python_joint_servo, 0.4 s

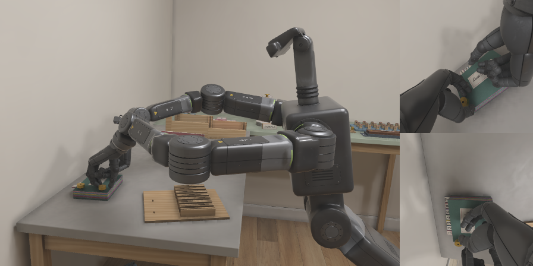R joints 110 4 -113 51 -58 46 -18, 720 73 67, 54 78 -32, -18 -27 -95, 13, tips 15 33 124, 23 61 125, 6 61 125, -10 40 66, -21 39 60. L joints 99 30 -86 80 59 -69 54, 671 138 47, 0 0 -100, -100 1 0, 25, tips 15 -27 124, 24 -66 126, 6 -66 125, -10 -40 66, -22 -39 59. Torso joints 166. Base. Camera 212 1142 477, 15 -96 -23, -99 -17 4
right.servo_j([1.920, 0.078, -1.972, 0.887, -1.021, 0.803, -0.310])
right.gripper.move(0.013)
right.move_thumb(0.015, 0.033, 0.124)
right.move_index(0.023, 0.061, 0.125)
right.move_middle(0.006, 0.061, 0.125)
right.move_ring(-0.010, 0.040, 0.066)
right.move_little(-0.021, 0.039, 0.060)
left.servo_j([1.731, 0.530, -1.502, 1.403, 1.024, -1.212, 0.948])
left.gripper.move(0.025)
left.move_thumb(0.015, -0.027, 0.124)
left.move_index(0.024, -0.066, 0.126)
left.move_middle(0.006, -0.066, 0.125)
left.move_ring(-0.010, -0.040, 0.066)
left.move_little(-0.022, -0.039, 0.059)
torso.move(0.166)
base.move(0.000, 0.000, 0.000)

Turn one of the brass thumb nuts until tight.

right.servo_j([1.900, 0.089, -1.977, 0.905, -1.031, 0.764, -0.313])
right.gripper.move(0.020)
right.move_thumb(0.015, 0.032, 0.124)
right.move_middle(0.007, 0.076, 0.127)
right.move_ring(-0.010, 0.040, 0.065)
right.move_little(-0.021, 0.039, 0.059)
left.servo_j([1.730, 0.520, -1.498, 1.366, 1.030, -1.200, 0.922])
left.move_index(0.024, -0.067, 0.126)
left.move_middle(0.006, -0.067, 0.125)
left.move_ring(-0.010, -0.041, 0.066)
left.move_little(-0.021, -0.039, 0.060)
torso.move(0.165)
base.move(0.000, 0.000, 0.001)
